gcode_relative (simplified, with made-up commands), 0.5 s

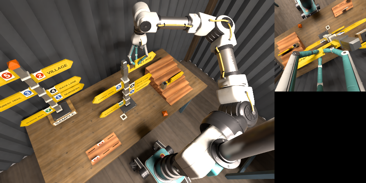R 589 -108 467, -1 6 -100, 85 52 2, 14, tips 0 -11 199, 16 9 199, -10 5 199. Base. Camera 102 274 1104, 41 -34 -84, -60 -80 3

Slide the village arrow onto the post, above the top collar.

G91 G1 X-0.2 Y0.6 Z-30.1 A0.0 B0.0 C0.0 S0.0
M100 (thumb) 0.0 0.9 0.0
